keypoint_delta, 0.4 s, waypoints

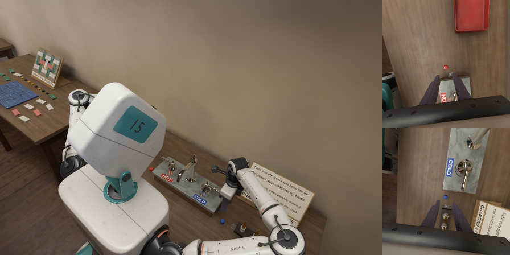R 221 899 549, 0 100 1, 57 -1 82, 40. L -140 901 830, 0 100 0, 58 0 82, 40. Base. Camera 1886, 5 65 76, 100 -7 0

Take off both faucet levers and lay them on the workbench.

R461460561495499494501501502 L559450470505499504499501496 B500500500
